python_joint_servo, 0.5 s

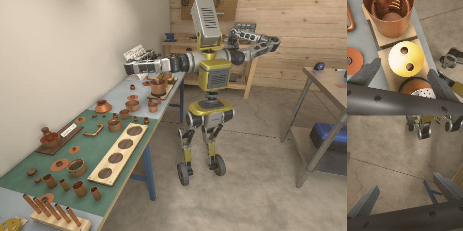R joints -4 100 31 135 -63 102 -129, 262 -308 277, 0 0 -100, 0 100 0, 110. L joints 73 67 -72 109 -86 70 -22, 450 239 154, 20 -37 -91, -88 -47 0, 96. Torso joints 365. Base. Camera -1003 526 720, 79 -22 -57, -28 -96 -2
right.servo_j([-0.064, 1.743, 0.547, 2.355, -1.101, 1.774, -2.254])
right.gripper.move(0.110)
left.servo_j([1.269, 1.176, -1.259, 1.910, -1.508, 1.230, -0.391])
left.gripper.move(0.096)
torso.move(0.365)
base.move(0.000, 0.000, 0.000)

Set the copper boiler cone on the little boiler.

right.servo_j([-0.063, 1.742, 0.547, 2.355, -1.101, 1.775, -2.254])
left.servo_j([1.227, 1.480, -1.203, 1.904, -1.369, 1.294, -0.656])
